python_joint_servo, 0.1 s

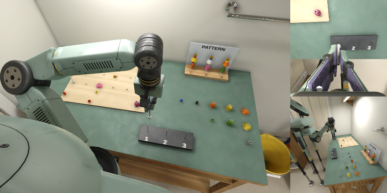R joints -58 111 55 129 52 100 98, 507 -80 203, 2 0 -100, 0 -100 0, 5. Torso joints 575. Base. Camera 178 -151 738, 56 15 -82, 22 -97 -2
arm.servo_j([-1.009, 1.938, 0.966, 2.255, 0.911, 1.750, 1.715])
arm.gripper.move(0.005)
torso.move(0.575)
base.move(0.000, 0.000, 0.000)

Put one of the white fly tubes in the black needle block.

arm.servo_j([-1.032, 1.929, 0.935, 2.293, 0.875, 1.755, 1.691])
arm.gripper.move(0.000)
